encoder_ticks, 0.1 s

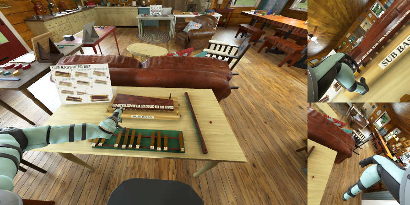R joints 103 100 -70 99 -130 108 -165, 450 -453 1309, 0 0 -100, 88 -48 0, 81, tips 13 -10 103, 18 89 104, 3 90 105. L joints 45 60 -78 108 3 -68 123, 513 237 880, 45 0 -89, -89 -2 -45, 23, tips 13 -15 90, 13 -64 91, 5 -37 62. Torso joints 319. Base. Camera 103 4 1450, 69 4 -73, 6 -100 0
3217,3190,1251,3173,568,3278,166,81,13,-10,103,18,89,104,3,90,105,2565,2728,1158,3274,2082,1278,3453,23,13,-15,90,13,-64,91,5,-37,62,319,0,0,2048

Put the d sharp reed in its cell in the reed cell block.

3216,3188,1251,3171,567,3278,166,81,13,-10,103,18,89,104,3,90,105,2520,2731,1173,3373,2155,1169,3449,18,14,-17,90,14,-59,91,5,-37,62,319,0,0,2048
